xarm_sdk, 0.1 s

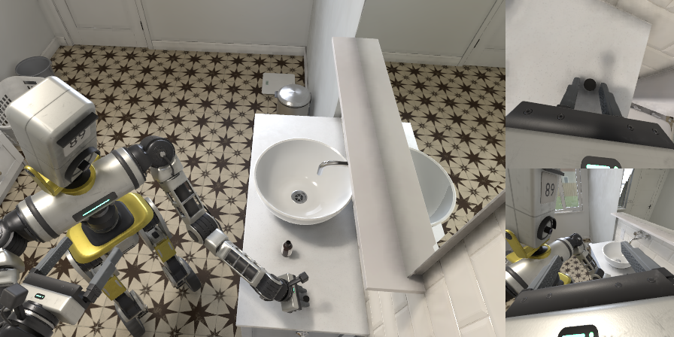R 337 -48 626, -51 85 -14, 82 53 20, 110. L 588 375 28, 35 51 -79, 82 -57 0, 36. Camera 731 10 1215, -46 40 -79, 66 75 0
right.set_servo_cartesian([336.6, -48.3, 625.6, 124.8, -75.8, 177.1])
right.set_gripper_position(850)
left.set_servo_cartesian([588.4, 375.4, 27.8, -179.7, -38.1, 54.8])
left.set_gripper_position(279)

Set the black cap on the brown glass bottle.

right.set_servo_cartesian([336.5, -48.5, 625.6, 124.7, -75.8, 177.1])
left.set_servo_cartesian([592.3, 380.0, 18.8, -179.9, -38.2, 54.9])
